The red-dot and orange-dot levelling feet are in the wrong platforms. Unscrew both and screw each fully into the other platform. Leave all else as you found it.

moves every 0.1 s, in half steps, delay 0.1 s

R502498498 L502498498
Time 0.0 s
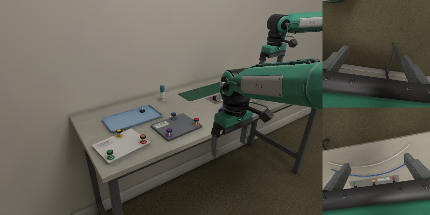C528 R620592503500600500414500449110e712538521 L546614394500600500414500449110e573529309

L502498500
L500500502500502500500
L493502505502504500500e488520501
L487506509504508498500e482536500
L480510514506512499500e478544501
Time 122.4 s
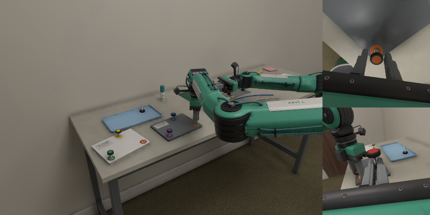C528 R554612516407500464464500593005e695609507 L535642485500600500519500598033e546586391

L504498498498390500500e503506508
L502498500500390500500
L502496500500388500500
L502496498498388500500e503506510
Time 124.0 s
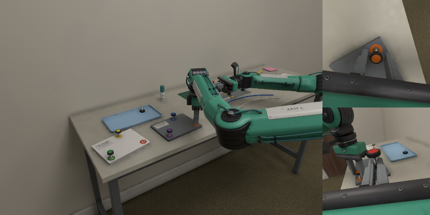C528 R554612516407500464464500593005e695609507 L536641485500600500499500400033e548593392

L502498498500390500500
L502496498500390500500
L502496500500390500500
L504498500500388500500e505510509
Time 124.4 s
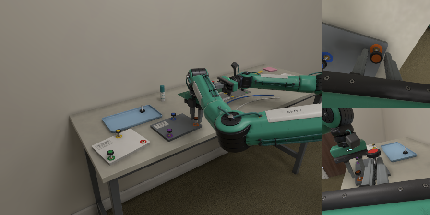C528 R554612516407500464464500593005e695609507 L536641485500600500573500432033e548595392

L502498498500396500495
L502498498500438502500
L502498498500490502495
L502496500500548500500
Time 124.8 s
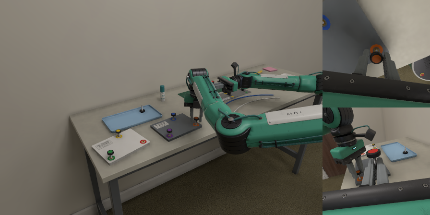C528 R554612516407500464464500593005e695609507 L536641485500600500599500483024e549597392

L502496498500592500495
L502496498500610500500e496484504
L502496498500612500495
L502496500500610500500
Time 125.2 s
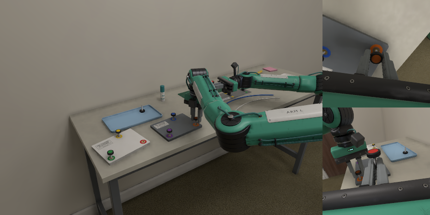C528 R554612516407500464464500593005e695609507 L535641485500600500568500426023e548595392

L504496500500612500500
L504496500502612500500e498488504
L504496498502612500500
L502496498500612500500
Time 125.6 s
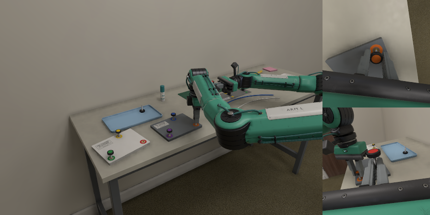C528 R554612516407500464464500593005e695609507 L536641485500600500481500402023e547592392

L502496500500612500500
L502496500502612500500e498486504
L502496498502612500500
L502496498500610500500
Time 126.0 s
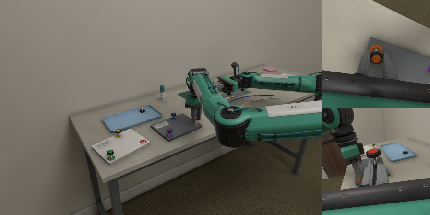C528 R554612516407500464464500593005e695609507 L536641485500600500420500440023e547591392

L502496500500610500500
L502496500500612500500
L502496498500612500500e500490504
L502496498500612500500
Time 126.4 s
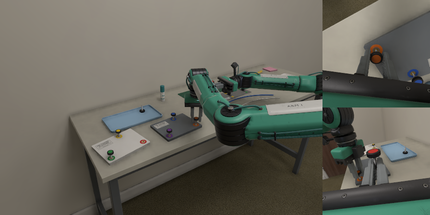C528 R554612516407500464464500593005e695609507 L536641485500600500402500519023e547589392

L504496498500612500500
L504496500502612500500
L504496500500610500500
L502496500500612500500e500488504
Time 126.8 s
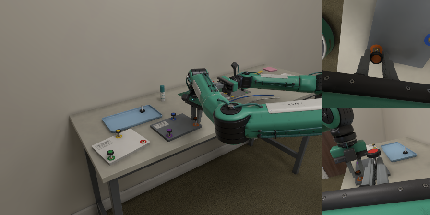C528 R554612516407500464464500593005e695609507 L536641485500600500448500585023e546588391

L502496498502612500500
L502496498500612500500
L504496498500612500500
L504496500502610500500
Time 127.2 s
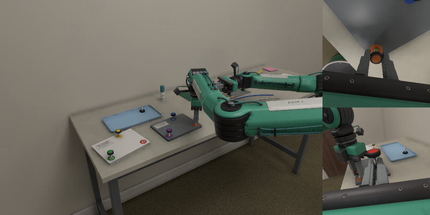C528 R554612516407500464464500593005e695609507 L536641485500600500539500592023e546586391

L502496500502610500500e499490506
L502496500500612500500
L502496498500604500500
L504498498500566500500
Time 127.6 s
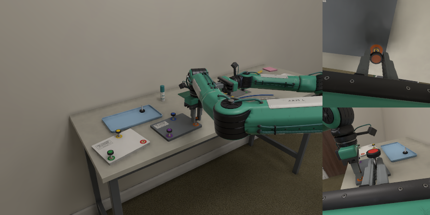C528 R554612516407500464464500593005e695609507 L535641485500600500590500544023e546584392

hold
hold
hold
L502496500500496500510
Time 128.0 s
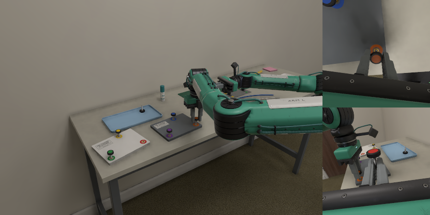C528 R554612516407500464464500593005e695609507 L536641485500600500597500526023e546584391

L502496500500486500500
L502496498500448500500
L502498498500410500500
L502498498500392500500e502502504
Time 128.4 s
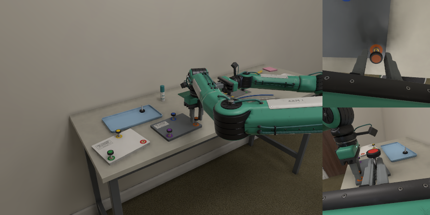C528 R554612516407500464464500593005e695609507 L536641485500600500586500550033e546585392

L502498500500388500500
L502496500500388500500
L504498498500388500500
L502496498500390500500
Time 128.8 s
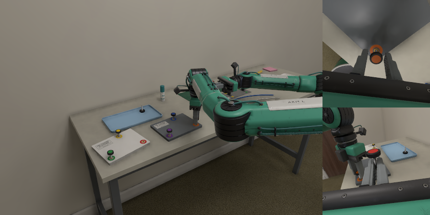C528 R554612516407500464464500593005e695609507 L536641485500600500521500598033e546586391

L502496498500390500500e501502506
L502498498498388500500
L502496500498388500500
L504498500498388500500
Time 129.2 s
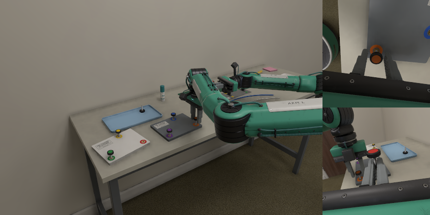C528 R554612516407500464464500593005e695609507 L535641485500600500433500575033e546587391

L502498500500388500500
L502498498500388500500
L502498498500390500500e501502506
L504496498498390500500
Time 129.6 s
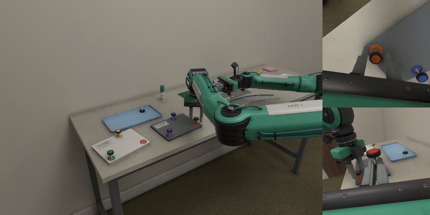C528 R554612516407500464464500593005e695609507 L536642485501600500401500511033e547589391

L502496498498388500500
L504498498500388500500
L502498500500388502500
L502498498500390500500
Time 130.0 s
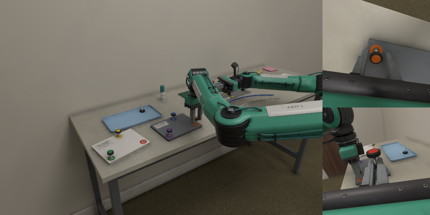C528 R554612516407500464464500593005e695609507 L536641485500600500425500434033e547591392

L502496498500388500500e503508506
L502496498500390500500
L502498500500388500500
L504498500500388500500
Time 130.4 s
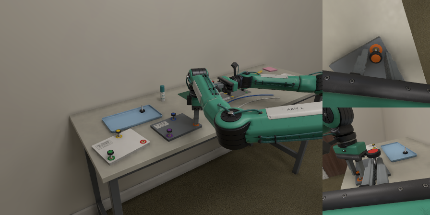C528 R554612516407500464464500593005e695609507 L536641485500600500498500400033e547593392

L502496500500388500500e503506508
L502498498498390500500
L502498498500388500500
L504498498500388500500
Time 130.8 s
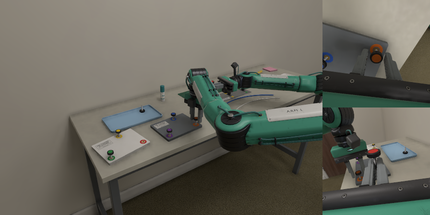C528 R554612516407500464464500593005e695609507 L535641485500600500573500432033e548595392

L504496498500398500495
L502498500500438502500e503504508
L502498500500490502495
L502496498500548500500
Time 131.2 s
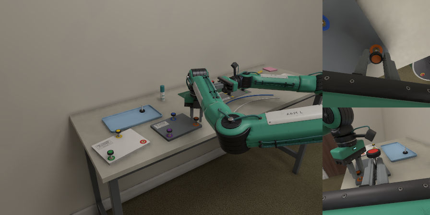C528 R554612516407500464464500593005e695609507 L536642485500600500599500483025e549597392

L502496498500590500495
L502498498500608500500
L502498498500612500500e496482504
L502498500500612500500
